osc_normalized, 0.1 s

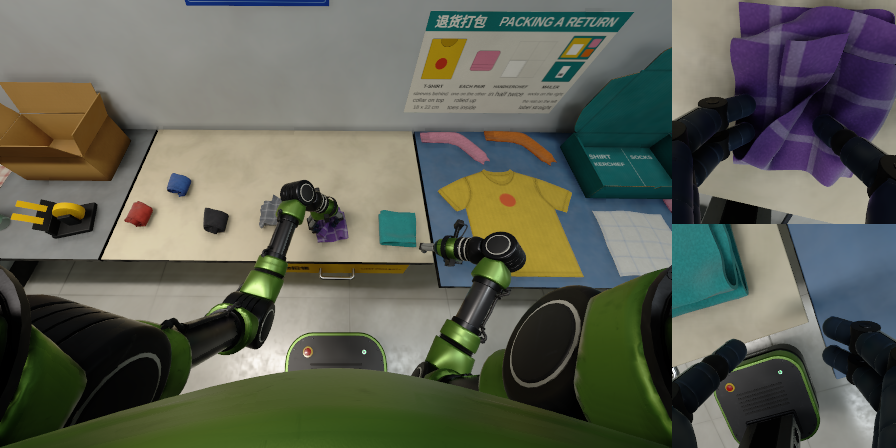R 402 -311 890, 28 0 -96, -26 -96 -7, 55, tips 0 -36 145, 12 36 147, -12 36 147. L 532 37 823, -1 0 -100, 25 -97 0, 41, tips 0 30 146, 12 -28 146, -12 -29 146. Base. Head 0 62. Camera 97 -1 1665, 47 0 -88, 0 -100 0

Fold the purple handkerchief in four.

[0.000, 0.000, 0.000, 0.000, 0.000, 0.000, 0.13, 0.000, 0.000, 0.000, 0.000, 0.000, 0.000, 0.000, 0.000, 0.000, 0.000, 0.000, 0.000, 0.000, 0.000, 0.000, 0.36, 0.000, -0.013, 0.000, 0.000, 0.012, 0.001, 0.000, 0.013, 0.000, 0.000, 0.000, 0.000, 0.000, 0.000]
